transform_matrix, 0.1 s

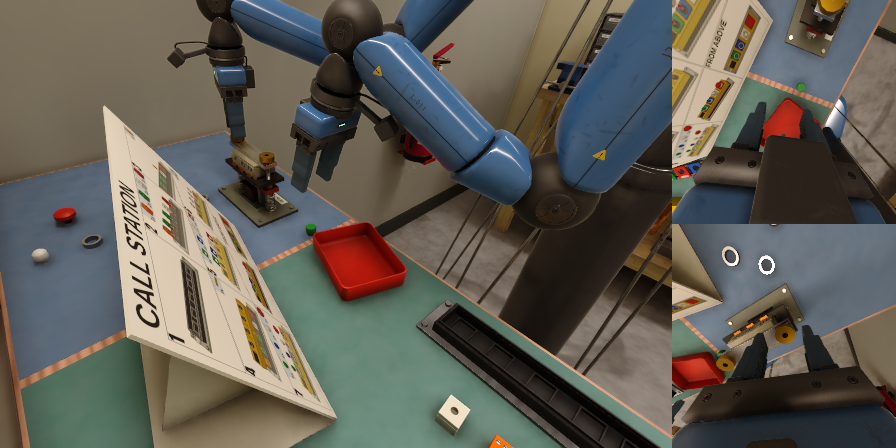R 617 -122 156, 0 0 -100, 40 -92 0, 50. L 441 74 157, 22 -9 -97, -61 -79 -7, 50. Base. Camera 404 579 440, -1 -80 -60, -100 -2 5
right matrix: 0.917 0.398 -0.003 0.617 0.398 -0.917 -0.001 -0.122 -0.003 0.000 -1.000 0.156; gripper: 0.050
left matrix: 0.758 -0.615 0.217 0.441 -0.613 -0.786 -0.086 0.074 0.223 -0.068 -0.972 0.157; gripper: 0.050
base: 0.000 0.000 0.000

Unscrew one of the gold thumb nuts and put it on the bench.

right matrix: 0.917 0.399 -0.003 0.616 0.399 -0.917 -0.001 -0.122 -0.003 0.000 -1.000 0.152
left matrix: 0.758 -0.615 0.217 0.441 -0.613 -0.786 -0.086 0.074 0.223 -0.068 -0.972 0.158
